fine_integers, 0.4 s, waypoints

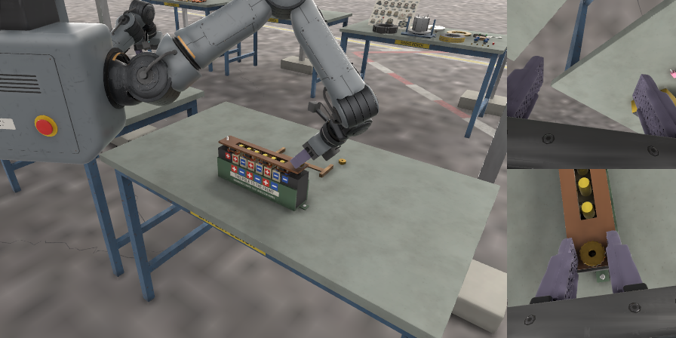R 170 -584 154, 35 54 -77, 85 -53 0, 32. L 674 -11 268, 36 2 -93, -6 100 0, 94. Base. Camera -724 -546 660, 85 9 -52, 11 -99 1
17000,-58374,15415,-23443,-12971,-8570,3242,67402,-1099,26805,-762,27764,178,9400,0,0,0

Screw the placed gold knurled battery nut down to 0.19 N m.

17000,-58374,15215,-23457,-14068,-7429,3238,67402,-1099,26804,-762,27765,182,9400,-16,3,0
